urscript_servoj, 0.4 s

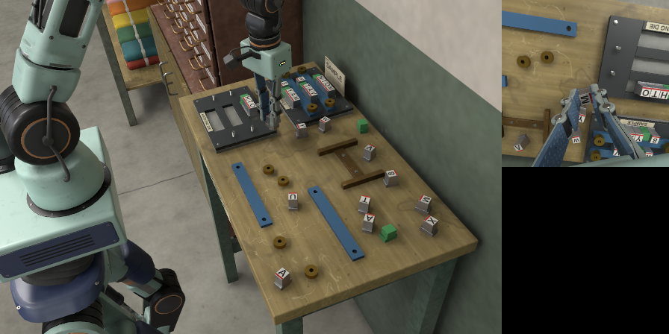R joints -13 31 6 109 -4 41 -2, 470 144 954, -1 0 -100, -39 92 0, 20. Torso joints 409. Base. Camera 182 -706 1622, 19 71 -68, 94 -34 -9
servoj([-0.2312, 0.5328, 0.1012, 1.9003, -0.0718, 0.7226, -0.0269])
rq_move(219)
set_torso([0.409])
set_base([0.000, 0.000, 0.0000])

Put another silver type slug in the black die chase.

servoj([-0.2079, 0.5632, 0.2389, 1.8648, -0.1768, 0.7339, -0.3944])
rq_move(227)
set_base([0.000, 0.000, -0.0001])
